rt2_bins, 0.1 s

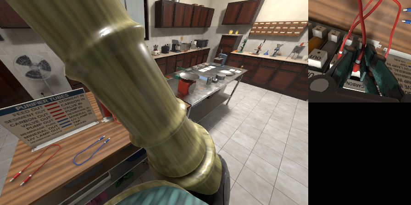R 662 -411 296, 28 -9 -96, 27 96 -1, 13. Base. Head -54 36. Camera 100 -68 676, 48 -65 -59, -80 -59 0

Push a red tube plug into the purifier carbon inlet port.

0 130 131 109 128 127 128 254 128 128 128 128 128
